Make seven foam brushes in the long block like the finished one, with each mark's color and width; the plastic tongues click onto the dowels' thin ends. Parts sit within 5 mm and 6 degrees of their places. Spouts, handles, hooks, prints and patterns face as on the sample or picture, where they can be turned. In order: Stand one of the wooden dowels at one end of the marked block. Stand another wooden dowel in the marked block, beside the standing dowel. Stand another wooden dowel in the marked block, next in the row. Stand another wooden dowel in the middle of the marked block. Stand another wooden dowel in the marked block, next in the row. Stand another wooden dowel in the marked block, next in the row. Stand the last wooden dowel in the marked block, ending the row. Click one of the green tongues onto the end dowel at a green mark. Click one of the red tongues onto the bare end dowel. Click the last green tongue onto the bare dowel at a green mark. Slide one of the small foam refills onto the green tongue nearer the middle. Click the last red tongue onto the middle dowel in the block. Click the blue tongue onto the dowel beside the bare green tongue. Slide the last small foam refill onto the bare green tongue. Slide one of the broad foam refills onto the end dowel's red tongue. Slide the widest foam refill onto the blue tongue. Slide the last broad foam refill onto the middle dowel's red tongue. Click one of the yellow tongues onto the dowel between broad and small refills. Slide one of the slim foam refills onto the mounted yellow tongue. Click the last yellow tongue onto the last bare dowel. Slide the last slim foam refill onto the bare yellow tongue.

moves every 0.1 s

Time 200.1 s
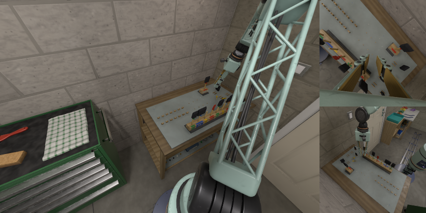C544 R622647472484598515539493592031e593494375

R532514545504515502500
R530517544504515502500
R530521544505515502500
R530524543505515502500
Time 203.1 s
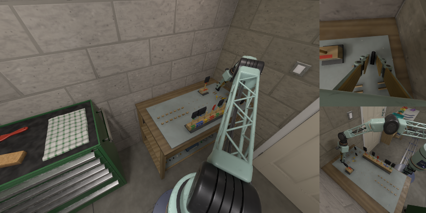C544 R667699535489591539597501525031e619583405

R500511500
R500506500
R500503500
hold
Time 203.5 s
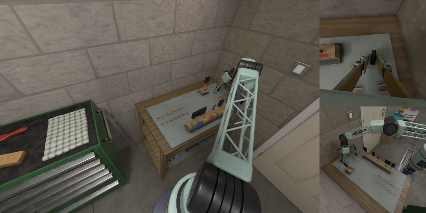C544 R667702535490591540597500525031e620585406

hold
R500500500500500500469
hold
hold
hold
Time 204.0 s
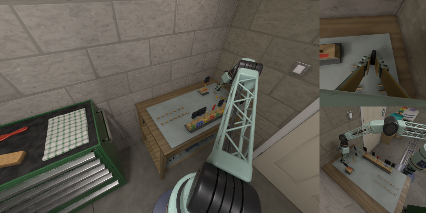C544 R667702535490591540597500525015e619585406

hold
hold
R500499500
R500496500
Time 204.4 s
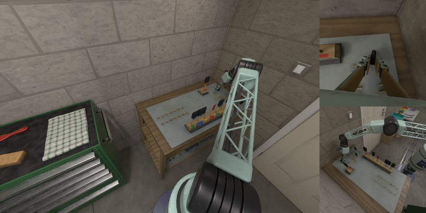C544 R667702535490591540597500525016e619585406

R500491500500499500500
R500484499500496500500
R496476491500491500500
R488468478499486500500
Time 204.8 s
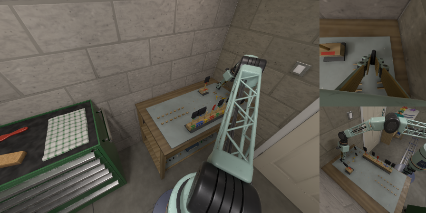C544 R666695532487591540594499533016e620579405

R482462466499482501500
R480461461498480501500
R479462461497479502500
R478462462497479502500
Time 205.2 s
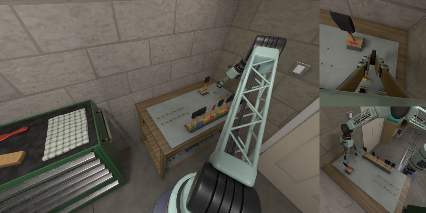C544 R658678516478591535582497558016e620552398

R479462462497479502500
R479462461497479502500
R479463461497479502500
R479465460497479501500
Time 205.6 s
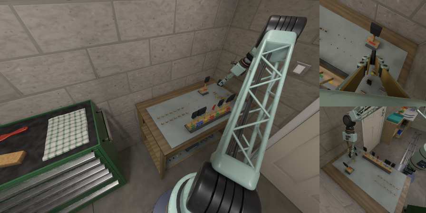C544 R649662500469591527562497579016e618533390

R478468459497479501500
R477473458497479502500
R476479456497479502500
R476484454497479501500
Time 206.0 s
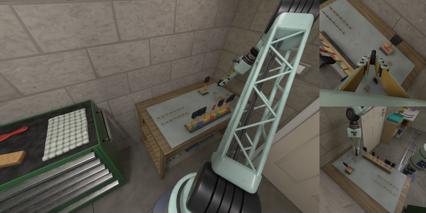C544 R639652482463591517537497593016e614518383

R475489452497479501500
R474494451497479501500
R473498450497479501500
R473499449497480501500
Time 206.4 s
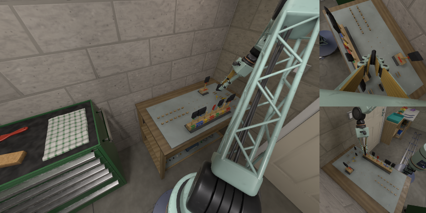C544 R628649461460591506509497600016e610505376

R473499449497480501500
R473501449497479500500
R473501449497479500500
R473500449497479500500
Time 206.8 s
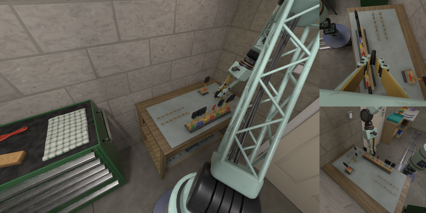C544 R617650439461592494480498598016e604495370

R478504458497480501500
R486512473497480501500
R494517487497483500500
R498515496497488500500
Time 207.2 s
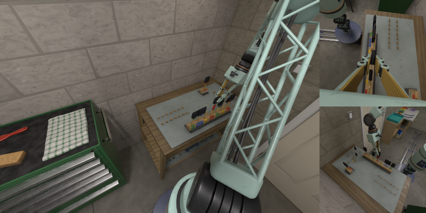C544 R612654428463591483456499590016e600493370

R500509500498493500500
hold
hold
hold
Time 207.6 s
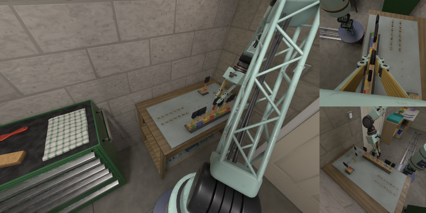C544 R612656429464591480452500588016e600496373

hold
R500500500
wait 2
R500503500
R500505500
R500508500500501500500
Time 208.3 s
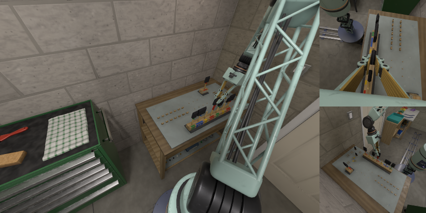C544 R612657429464591480452500588016e600496373

R500509499
R500514499
R500517500
R500519501
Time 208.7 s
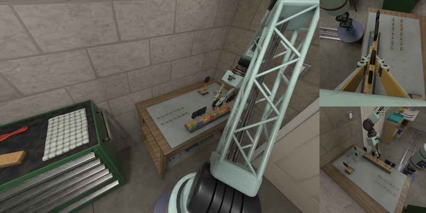C544 R612662428464591480453501588016e601499376

R500518500
R500517500
R499514500
hold
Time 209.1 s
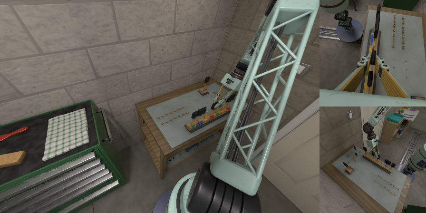C544 R612668429463591480453500588016e603503378

R500505499
R500502499500500499500
R500500499
R499500500
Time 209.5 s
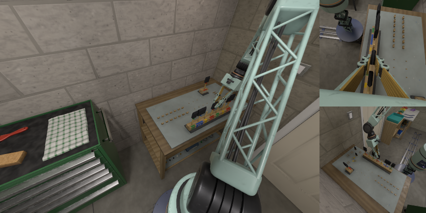C544 R612668428464591480453500588016e603502378

hold
hold
R500500500
R500500500500500500512
hold
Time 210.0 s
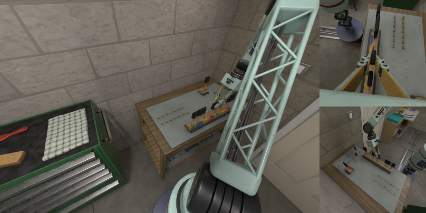C544 R612668429464591480453501588016e602502378

hold
hold
R500499500
R500494500
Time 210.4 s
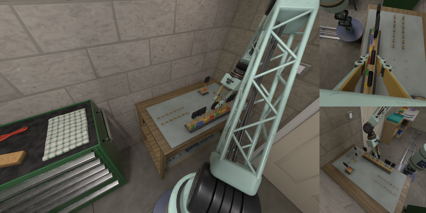C544 R612668429464591480453501588028e602502378

R500487500
R500477500
R500467500500499499500
R501458501501499499500
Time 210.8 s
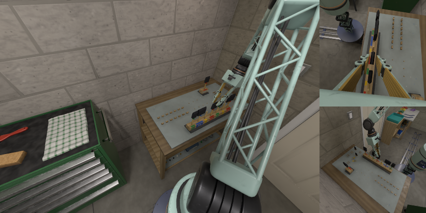C544 R612658428465592481453500588028e600496374

R501453502502498498500
R502449503503497497500
R502446504503496496500
R503445506504495495500
